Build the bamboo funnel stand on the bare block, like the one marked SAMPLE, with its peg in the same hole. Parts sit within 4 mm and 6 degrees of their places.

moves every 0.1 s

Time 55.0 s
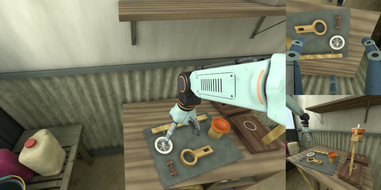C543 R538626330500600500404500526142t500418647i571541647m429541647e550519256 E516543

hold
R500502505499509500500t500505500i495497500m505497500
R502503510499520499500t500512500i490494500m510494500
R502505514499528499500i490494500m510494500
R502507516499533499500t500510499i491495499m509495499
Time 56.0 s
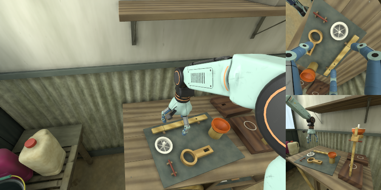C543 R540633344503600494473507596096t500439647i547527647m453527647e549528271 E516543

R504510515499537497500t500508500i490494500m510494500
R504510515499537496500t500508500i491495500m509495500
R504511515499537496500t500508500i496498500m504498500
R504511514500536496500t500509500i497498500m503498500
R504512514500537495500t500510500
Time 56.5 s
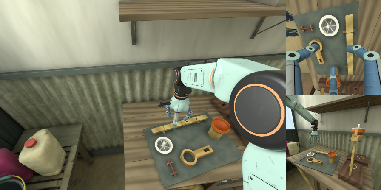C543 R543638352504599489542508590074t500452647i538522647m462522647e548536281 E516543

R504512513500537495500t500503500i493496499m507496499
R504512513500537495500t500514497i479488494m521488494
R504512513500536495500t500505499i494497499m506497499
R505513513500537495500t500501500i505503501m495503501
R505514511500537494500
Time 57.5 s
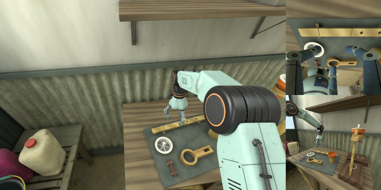C543 R548653365506598481596489473067t500458646i536521647m464521647e549555297 E516543

R505515508501537492500
R505516507501536491500
R505516507500536491500
R505515507501534492500
R505513506501531493500
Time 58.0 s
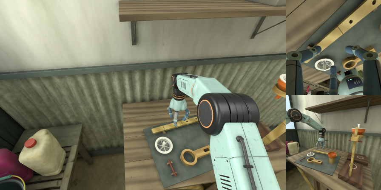C543 R551662368507597477556477420067t500458646i536521647m464521647e549565302 E516543

R504511505501526493500
R503509503500520494500
R502506502500514496500
R501504501500508498500
hold
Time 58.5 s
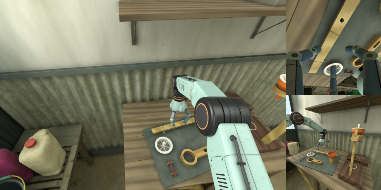C543 R552665370508597475529474408067t500458646i536521647m464521647e550571305 E516543

R500500500
hold
R500501500
R498510501500499500500
R496520502
R496526502501499500500
R498526501
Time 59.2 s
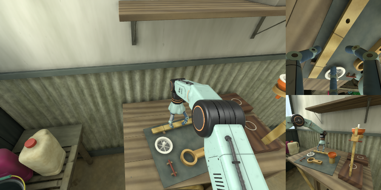C543 R551673370508597476530474408067t500458646i536521647m464521647e549576307 E516543

R499519499
R500511500
R500505500
hold
hold
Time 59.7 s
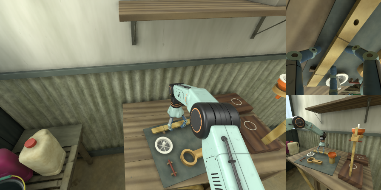C543 R550679370508597476530475408067t500458646i536521647m464521647e549579308 E516543

hold
Rt500519500i488493501m512493501
Rt500512504i491495503m509495503
Rt500512504i491495503m509495503
Rt500513502i491495502m509495502
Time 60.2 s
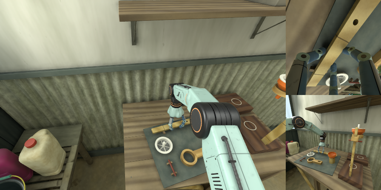C543 R550678370508597476530475408047t500470650i528517650m472517650e549579308 E516543

Rt500514502i492494502m509494502
Rt500516500i492492502m508493502
Rt500520497i493489501m508489501
R500503499499500500500t500520495i491486498m509486498
hold
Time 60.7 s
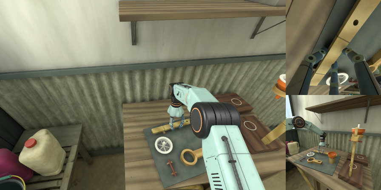C543 R550678371508597477530475408041t500474654i524517654m476517654e549578308 E516543

Ri492486497m508487497
hold
hold
R500492499
R503481500
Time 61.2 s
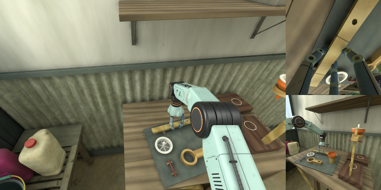C543 R550675370508597476530475408039t500473655i523516654m478516654e549578307 E516543

R513474507504498499500
R525473515510497497500
R537481522514495496500
R544490526517493495500
R547492528519492493500
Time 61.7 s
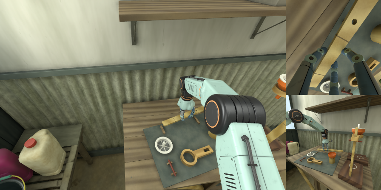C543 R568666382515599500538494408039t500473655i523516654m478516654e555568303 E516543

R548490528520491493500
R548488526520490492500
R546485525519490492500
R544482525519489492500
R543480523519488491500
